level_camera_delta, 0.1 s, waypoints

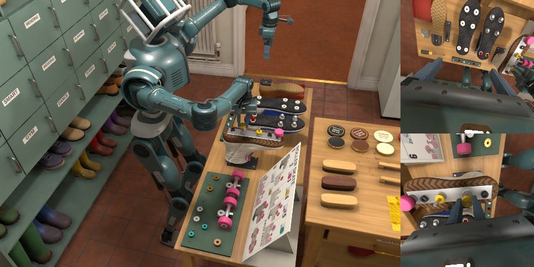R 118 1026 1208, 0 100 0, -99 0 13, 22. L 253 822 1474, 0 100 0, -27 0 -96, 110. Base. Camera 1257, -4 66 75, 100 7 0

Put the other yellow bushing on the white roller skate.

R499500501500500500478 L500500500 B500500500
